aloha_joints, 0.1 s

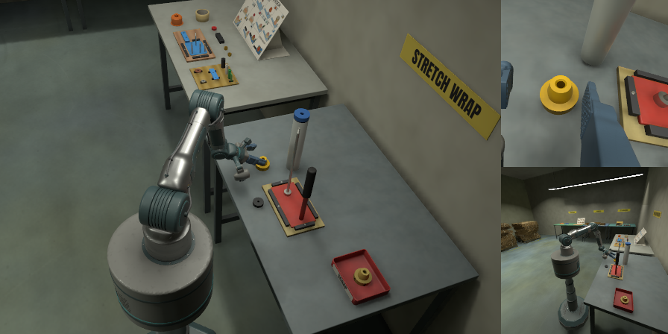R joints -37 71 90 -111 48 -20, 670 271 69, 79 -27 -55, -33 -94 -1, 86. Torso joints 478. Base. Camera -344 -797 1551, 46 52 -72, 79 -61 6
[-0.651, 1.242, 1.573, -1.931, 0.834, -0.357, 0.95, 0.478, 0.000, 0.000, 0.000]

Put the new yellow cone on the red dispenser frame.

[-0.646, 1.254, 1.559, -1.935, 0.832, -0.358, 0.95, 0.478, 0.000, 0.000, 0.000]
